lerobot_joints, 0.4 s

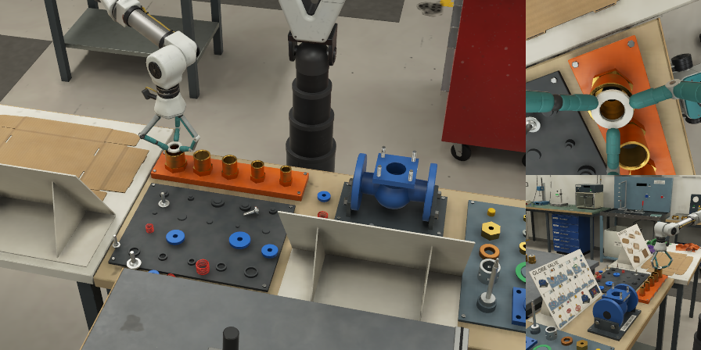R joints 67 76 -91 135 68 -78 -68, 391 -313 57, 0 0 -100, -64 77 0, 37, tips 0 -24 165, 22 13 167, -22 12 167. Torso joints 388. Base. Camera 2012 364 1445, -74 -19 -65, -24 97 -2
{"j1.pos": 67.5, "j2.pos": 75.6, "j3.pos": -90.9, "j4.pos": 135.1, "j5.pos": 68.5, "j6.pos": -77.9, "j7.pos": -67.9, "grip.pos": 21, "thumb_x.pos": 0.0, "thumb_y.pos": -24.1, "thumb_z.pos": 165.1, "index_x.pos": 21.8, "index_y.pos": 12.7, "index_z.pos": 166.7, "middle_x.pos": -21.5, "middle_y.pos": 12.1, "middle_z.pos": 166.6, "t1.pos": 388.4, "forward.pos": 0.0, "left.pos": 0.0, "turn_left.pos": 0.0}

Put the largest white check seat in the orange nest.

{"j1.pos": 67.5, "j2.pos": 75.4, "j3.pos": -90.8, "j4.pos": 134.8, "j5.pos": 68.6, "j6.pos": -77.9, "j7.pos": -68.1, "grip.pos": 12, "thumb_x.pos": 0.0, "thumb_y.pos": -16.3, "thumb_z.pos": 161.4, "index_x.pos": 9.9, "index_y.pos": 6.4, "index_z.pos": 160.8, "middle_x.pos": -10.4, "middle_y.pos": 6.0, "middle_z.pos": 160.7, "t1.pos": 388.4, "forward.pos": 0.1, "left.pos": -0.1, "turn_left.pos": 0.0}
